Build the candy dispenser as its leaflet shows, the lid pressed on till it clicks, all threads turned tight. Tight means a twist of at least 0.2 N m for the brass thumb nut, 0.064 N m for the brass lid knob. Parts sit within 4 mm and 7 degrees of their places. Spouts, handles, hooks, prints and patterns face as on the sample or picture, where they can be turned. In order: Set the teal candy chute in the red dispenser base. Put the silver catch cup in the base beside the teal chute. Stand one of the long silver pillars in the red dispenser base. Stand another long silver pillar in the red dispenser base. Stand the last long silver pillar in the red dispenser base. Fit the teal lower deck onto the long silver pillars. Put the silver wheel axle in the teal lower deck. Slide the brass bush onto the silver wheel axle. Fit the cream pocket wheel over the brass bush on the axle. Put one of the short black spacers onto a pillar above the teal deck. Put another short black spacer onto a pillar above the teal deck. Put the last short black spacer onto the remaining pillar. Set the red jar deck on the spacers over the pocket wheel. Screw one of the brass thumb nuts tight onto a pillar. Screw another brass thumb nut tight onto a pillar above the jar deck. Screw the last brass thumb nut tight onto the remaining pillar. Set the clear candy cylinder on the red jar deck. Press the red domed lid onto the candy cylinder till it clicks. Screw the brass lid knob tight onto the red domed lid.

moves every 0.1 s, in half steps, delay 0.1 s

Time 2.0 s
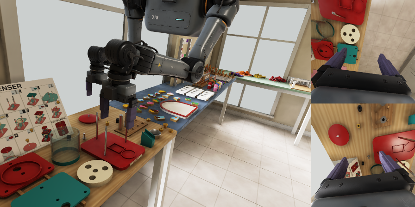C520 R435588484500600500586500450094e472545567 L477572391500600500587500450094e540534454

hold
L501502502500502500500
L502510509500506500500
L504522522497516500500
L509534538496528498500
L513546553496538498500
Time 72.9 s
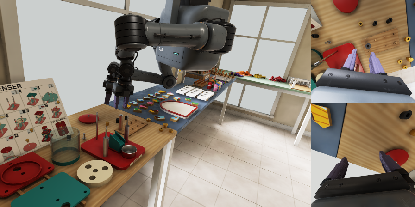C520 R436615549485599506508508401094e530574570 L466599488492599512586501550040e481504408

L506532528482502486500
L504532515491502494500
L500524503
L499514498500500500500
hold
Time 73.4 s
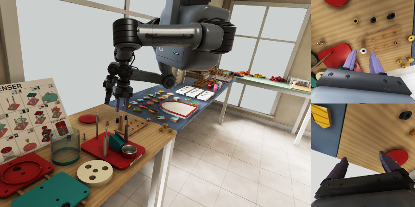C520 R436615549485599506508508401094e530574570 L466606493500600501587500549040e476506426

hold
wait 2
L501506502
L501512502
L503524500
L503534500497500500500
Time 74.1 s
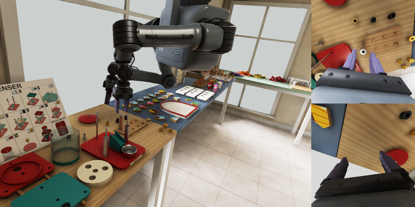C520 R436615549485599506508508401094e530574570 L467607493500600501587500549040e476507427

L503538500
L501536502
L500528500
L500516500
L500508500
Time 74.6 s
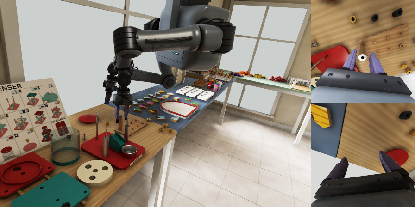C520 R436615549485599506508508401094e530574570 L467616493500600499587500549040e476513429

hold
L500500500
L500500500500500500470
hold
L500500500
hold
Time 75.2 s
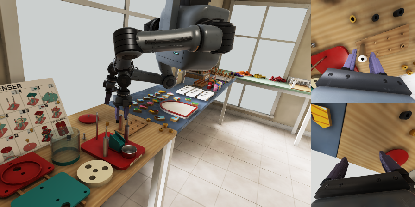C520 R436615549485599506508508401094e530574570 L467618493500600500587500549033e476513430

hold
hold
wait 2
L500492500
L500482500
L500474500
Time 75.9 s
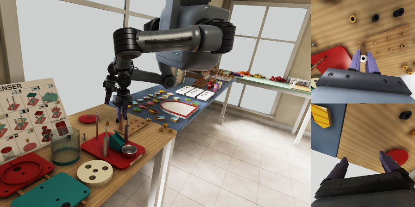C520 R436615549485599506508508401094e530574570 L467617493500600499587500549020e476513429

L498468497
L489456486500502500500
L480446470500506500500
R499500498 L469436453500510500500
L462430444500512500500
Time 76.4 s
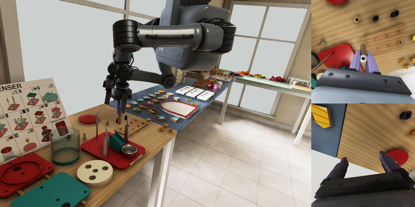C520 R436615549485599506508508401094e530574570 L465606490500600500588500547020e476506425

L458428439500512500500
L460428438499512498500e517416459
L459428436499512498500e521414464
L457426437500512500500e523432467
L458428439500512500500
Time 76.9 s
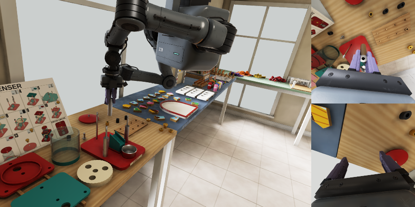C520 R436615549485599506508508401094e529575570 L454587473500600499593500537020e480487412

L461434442500512500500
L468458451500510500500
L474482462500508500500
L486504478
L495516494
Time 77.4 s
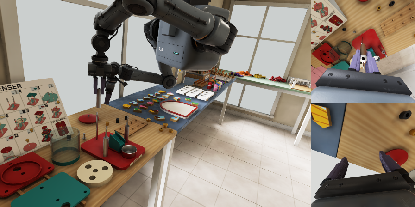C520 R436615549485599506508508401094e530574570 L444573459500600500596500527020e486476405

L500514500
hold
L500500500
hold
hold
hold
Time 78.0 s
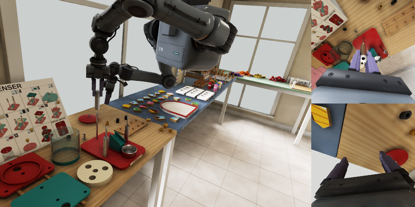C520 R436615549485599506508508401094e529574570 L443575458500600500596500527020e485478405

hold
L500502500
L501506502
L501508502
L500508500
L500508500
L501510502502502499500
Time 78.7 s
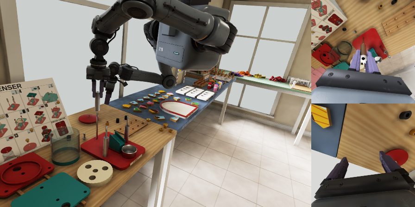C520 R436615549485599506508508401094e529574570 L443577458500600500596500527020e485479405

L501510502
L500510500
L500508500
L500508500
L500510500
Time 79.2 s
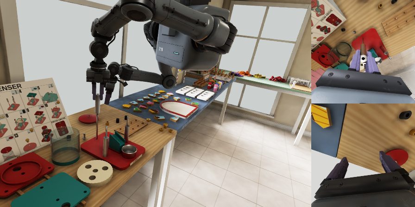C520 R436615549485599506508508401094e529574570 L444580459500600500597500526020e485481405

L500510500
L500510500
L500510500
L502510499
L502510499
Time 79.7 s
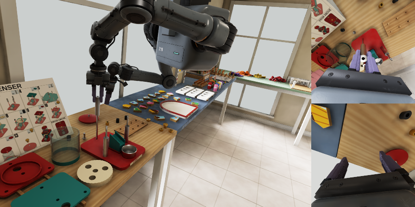C520 R436615549485599506508508401094e529574570 L443583459500600500597500526020e484482405

L502510499
L500500500
hold
hold
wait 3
L500498500
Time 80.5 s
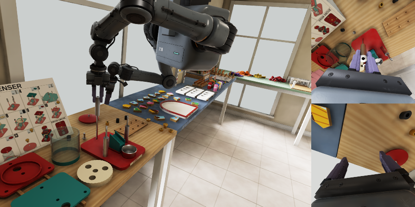C520 R436615549485599506508508401094e529574570 L443583459500600500597500526020e484482405

L502496499
hold
L500498500
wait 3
L500502500
L500504500
L500504500
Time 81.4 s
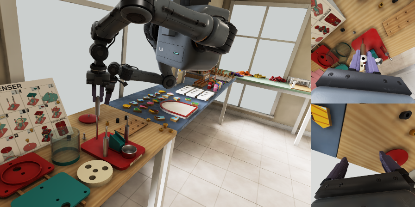C520 R436615549485599506508508401094e529574570 L444582459500600500597500526020e484482405

L500504500
L500506500
L500510500
hold
L500500500
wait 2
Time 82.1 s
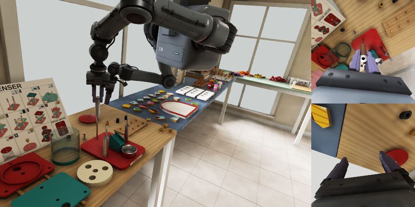C520 R436615549485599506508508401094e530574570 L444583459500600500597500526020e484482405

hold
hold
hold
L500498500
L500496500
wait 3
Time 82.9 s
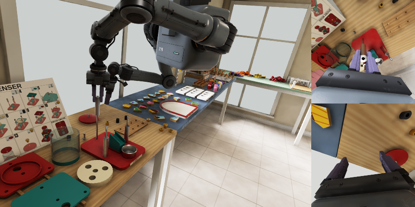C520 R436615549485599506508508401094e529574570 L444582459500600500597500526020e484482405

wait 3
L500504500
L500506500
L500506500
L500508500
hold
L500506500
hold
L501504502
L502504499
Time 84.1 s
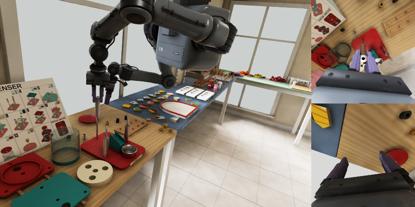C520 R436615549485599506508508401094e530574570 L443583459500600500597499526020e484483405

L502506499
L499506498
hold
hold
L497506500
L497504502
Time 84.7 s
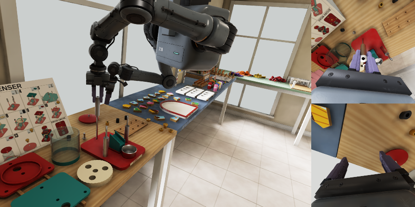C520 R436615549485599506508508401094e530574570 L443583459501600500597499526020e484483405

L500504503
L502500499
L502502499
L502504499
L500506500
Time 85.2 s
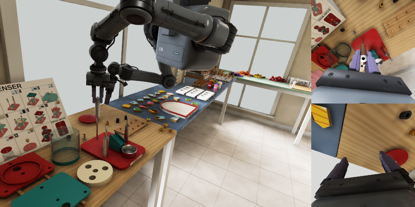C520 R436615549485599506508508401094e529574570 L443584459500600500597500526020e484483405

L500506500
L500506500
L500506500
L500506500
L500506500
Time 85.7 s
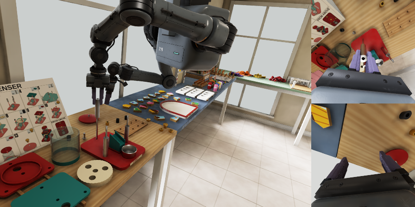C520 R436615549485599506508508401094e529574570 L443585459500600500597500526020e484484405

L500506500
L500506500
L500506500
L500506500
L500506500
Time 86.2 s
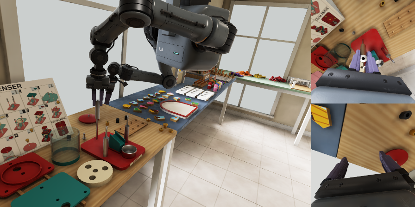C520 R436615549485599506508508401094e529574570 L444587459500600500597500526020e483485405

L500506500
L500506500
L499506498
L499506498
L500506500
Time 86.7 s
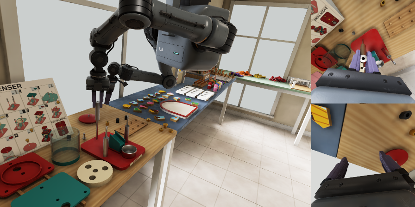C520 R436615549485599506508508401094e529574570 L443589458500600500596500526020e483486406

L501506502
L500506500
L500506500
L500506500
L500506500
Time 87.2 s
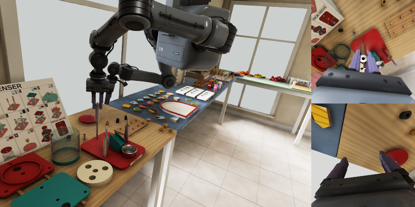C520 R436615549485599506508508401094e529574570 L443591458500600500596500526020e483488406

L500506500
L500506500
L500506500
L500506500
L500506500
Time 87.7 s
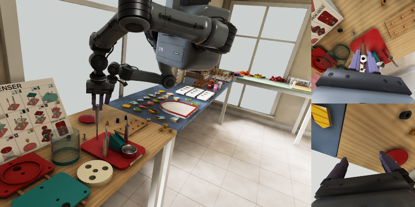C520 R436615549485599506508508401094e529574570 L443592458500600500596500526020e483489406

L500506500
L500504500
L500504500
L500506500
L500508500
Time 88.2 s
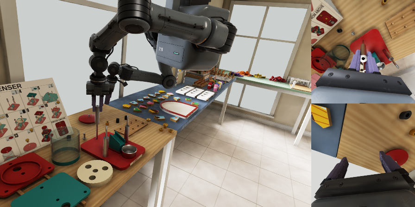C520 R436615549485599506508508401094e529574570 L443594458500600500596500526020e482490406

L500506500
L500506500
L500506500
L500506500
L500506500
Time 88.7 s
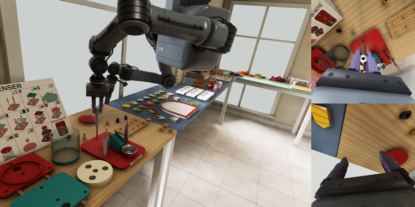C520 R436615549485599506508508401094e529574570 L443596459500600500597500526020e482491406

L500506500
L500504500
L500504500
L500506500
L500506500
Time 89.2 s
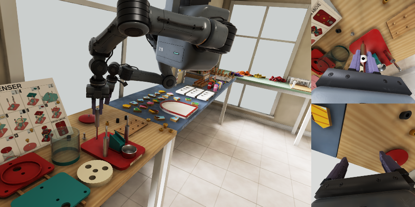C520 R436615549485599506508508401094e529574570 L443597459500600500597500526020e482492407

L500506500
L499506498
L500506500
L500506500
L500506500
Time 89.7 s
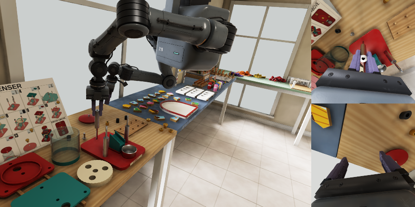C520 R436615549485599506508508401094e529574570 L443599458500600500597500526020e482493407

L500506500
L500506500
L500506500
L500506500
L500506500
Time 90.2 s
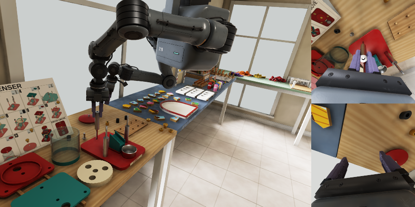C520 R436615549485599506508508401094e529574570 L443601459500600500596500526020e482494407

L500504500
hold
hold
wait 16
L500508500
L500518500
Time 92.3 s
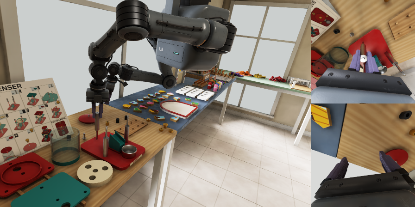C520 R436615549485599506508508401094e529574570 L443602459500600500596500526020e481495407

L500532500
L500544500
L500544500
L500536500
L500526500
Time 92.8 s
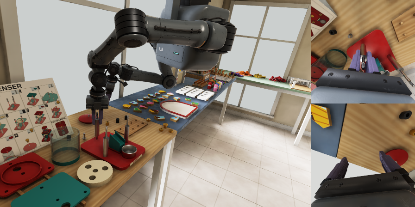C520 R436615549485599506508508401094e529574570 L443611459500600500596500526020e481501409

L500518500
hold
L499502498500500500514
hold
hold
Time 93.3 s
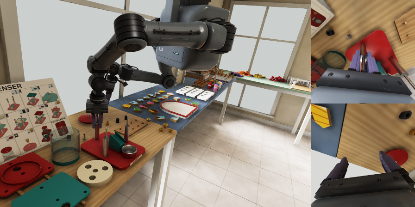C520 R436615549485599506508508401094e529574570 L443615459500600500597500526020e481504410

L500500500
hold
hold
hold
hold
L500490500
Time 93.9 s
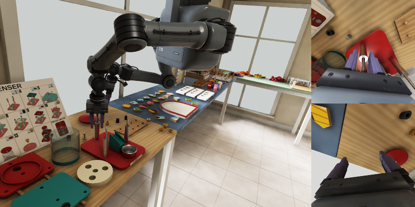C520 R436615549485599506508508401094e530574570 L443615458500600500596500526034e481504410

L499478498500498500500
L501462492502494499500
L504456482506486495536
L509468468511476492500
L510488457516470488500
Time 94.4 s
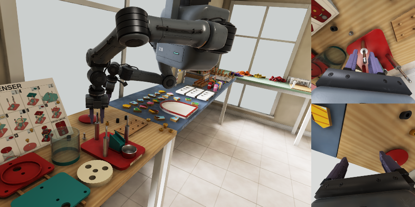C520 R436615549485599506508508401094e530574570 L444607456502600504594497534034e482499406

L512500453517466487500
L512504453517464487500
L512506453517464487500
L512506453519464488500
L509506453519464488500
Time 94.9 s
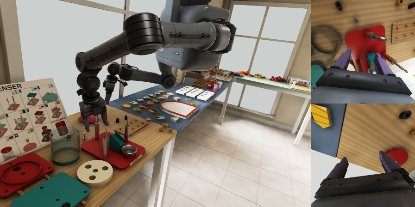C520 R436615549485599506508508401094e530574570 L447607443510597522577478560070e491503391

L509506453517464487500
L508504454516466488500
L509504453517466489500
L508504451520464490500
L508506451520464490500
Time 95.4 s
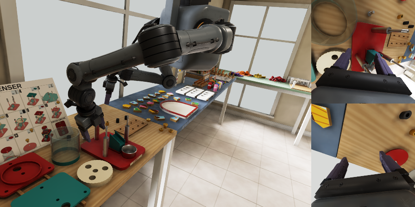C520 R436615549485599506508508401094e530574570 L449608430510590542549459577070e503509379

L506506452518464491500
L505504451518464494500
L506504448519464495500
L504504449520464497500
L504504449522464499500
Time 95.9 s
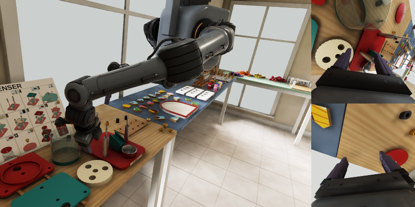C520 R436615549485599506508508401094e530574570 L451610416499580560518442579070e516515370

L504504449521464501500
L503504448520464503500
L503502448520464503500
L501502449521464504500
L502504446520464507500
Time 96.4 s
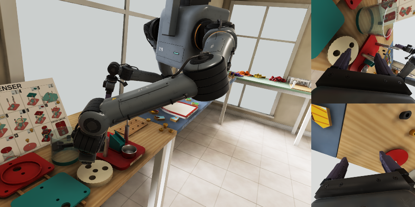C520 R436615549485599506508508401094e530574570 L451610401476567570493427568070e532522365

L502504446519464508500
L502502446520464510500
L502502446518464511500
L500502444517464512500
L500502444518464514500
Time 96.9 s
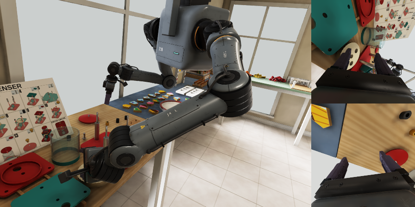C520 R436615549485599506508508401094e530574570 L451611386447551567480415549070e548529363

L502502443518464514500
L502502443517464515500
L501502442515464513500
L502502443517464512500
L504500442518464514500
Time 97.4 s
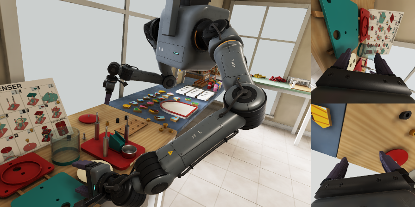C520 R436615549485599506508508401094e530574570 L452611370421533552478406526070e561538367

L504502442517464515500
L503504445515466513500
L504516452514470512500
L504528462510476510500
L501530482506486505500
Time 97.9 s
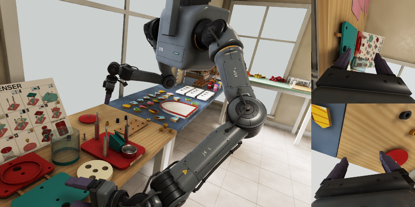C520 R436615549485599506508508401094e529574570 L453614355406516529485401506070e568548373

L498524494
L499514498
hold
hold
hold
hold
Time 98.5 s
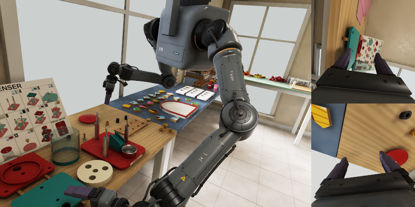C520 R436615549485599506508508401094e529574570 L453618354404515525486401504070e565553377

L498508501
L494518502
L491528504500502500500
L486534505
L479524506
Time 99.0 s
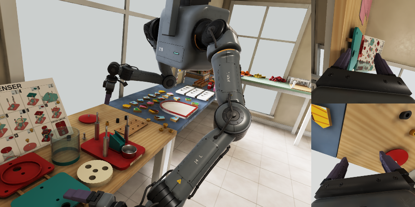C520 R436615549485599506508508401094e529574570 L451623355405515526486401504070e562555378

L475510507
L474502505
L475500507
L476500508
L481500505
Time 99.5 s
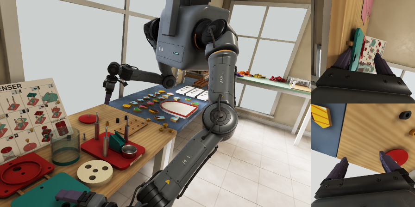C520 R436615549485599506508508401094e529574570 L445625357405515526486401504070e554557381

L491500502
hold
hold
L500500500500500500460
L499500498500500500460
L499500498500500500460
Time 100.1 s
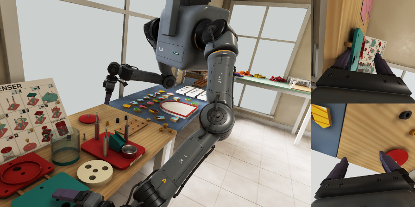C520 R436615549485599506508508401094e529574570 L443625357405515526486401504070e552557381

L498500501500500500460
L498498501500500500460
L500498500500500500465
hold
hold
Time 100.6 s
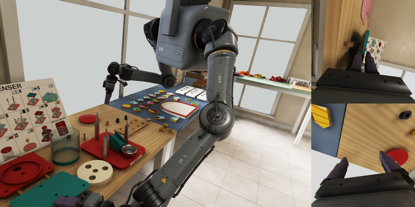C520 R436615549485599506508508401094e529574570 L443625357405515526486401504009e552557381

hold
hold
hold
L500490500
L500476500
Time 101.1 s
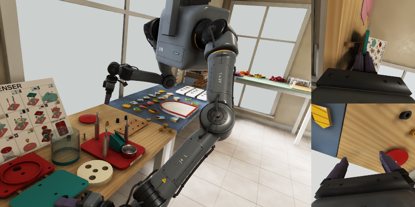C520 R436615549485599506508508401094e529574570 L443625357405516526485401504008e552557381

L500456500
L500436500
L503416508
L506406518501502504500
L514416545502502506500e563458477
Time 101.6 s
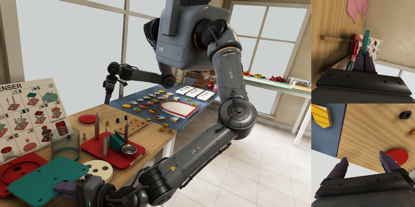C520 R436615549485599506508508401094e530574570 L443609358405516526485401504008e563551375

L519430571e563464487
L525452589502500506500e559478498
L527464598503500508500
L528476602503502508500
L528478602502502509500
